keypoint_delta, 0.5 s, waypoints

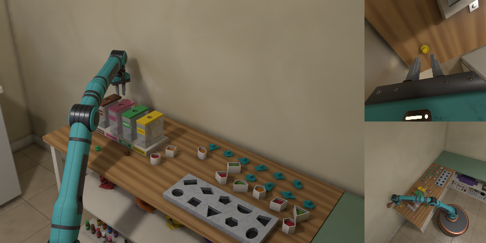R -343 998 2050, 0 100 0, -82 0 -57, 27. Base. Camera 1103, 1 50 87, 100 -2 0

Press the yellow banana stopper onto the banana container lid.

R499521504501500501502501499 B500500500
